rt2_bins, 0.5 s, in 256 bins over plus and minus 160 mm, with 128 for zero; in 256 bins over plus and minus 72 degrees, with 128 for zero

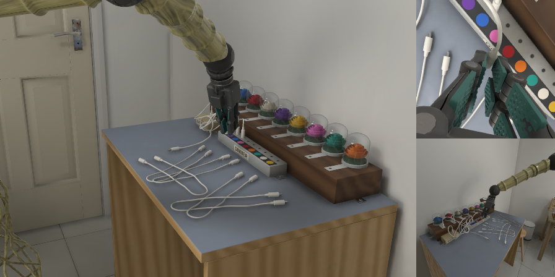R 842 -73 108, 23 23 -95, 71 -70 0, 11. Base. Camera 459 -1414 591, 22 91 -35, 97 -23 1

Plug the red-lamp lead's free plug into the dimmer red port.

0 160 131 118 130 125 87 243 128 128 128
